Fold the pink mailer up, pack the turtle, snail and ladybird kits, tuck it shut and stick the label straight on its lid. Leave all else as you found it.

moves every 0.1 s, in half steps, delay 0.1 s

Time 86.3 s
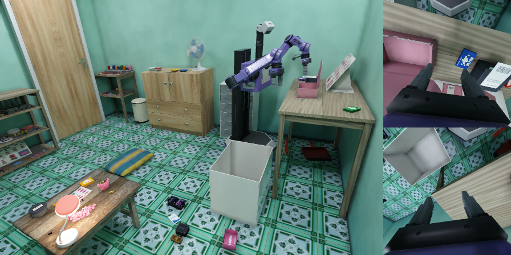C523 R647601624509599490575500566070e569589636 L741600718512599494545500589070e737536804

hold
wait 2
R497498500 L502502501
hold
hold
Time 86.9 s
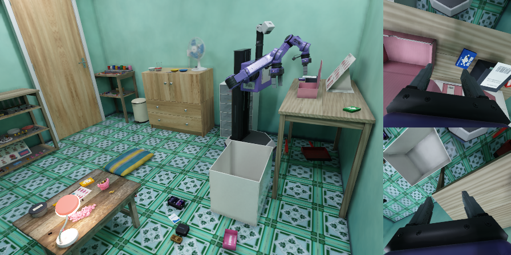C523 R646601623509599490575500566070e569589636 L741600718513599494545499589070e738536804

L502500501
hold
hold
B500500503
B502500514
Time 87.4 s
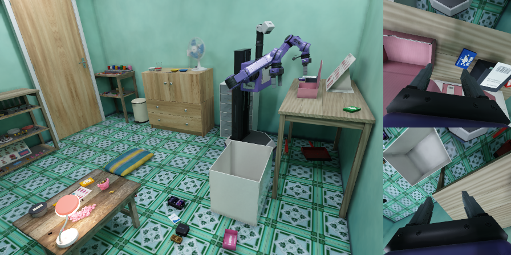C523 R646600624509599490575500566070e569589636 L741601718513599494545499589070e738536804

B505500531
R504500501 B508500548
L504502501 B510501560
B511501567
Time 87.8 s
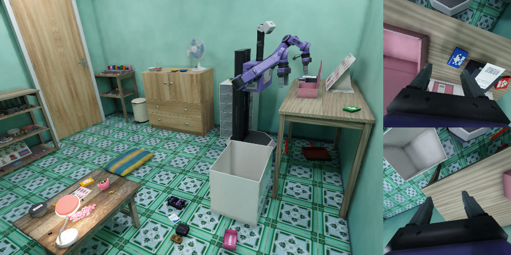C523 R661601624510599491568500573070e580589630 L746600727513599496535499593070e735536811

R501500501 L500500503 B511501569
B510501566
B509501559
B507500547
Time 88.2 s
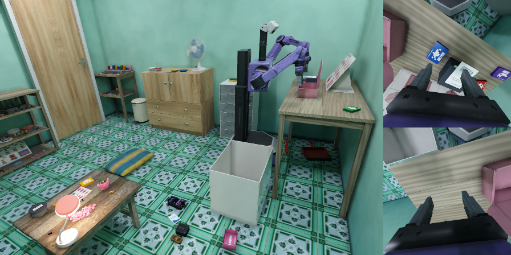C523 R691601629511599493552500586070e610588619 L753601747514599498516500599070e725536827

B505500532
L499500498 B502500516
R496500498 L498498497
hold
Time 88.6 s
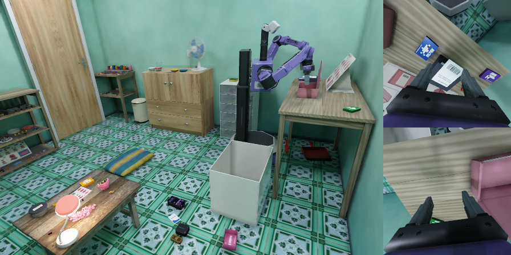C523 R703601633512599494545500589070e626588615 L755601756514599499508500600070e719536834

hold
hold
hold
R497472499499490498500 L511466507e503508510
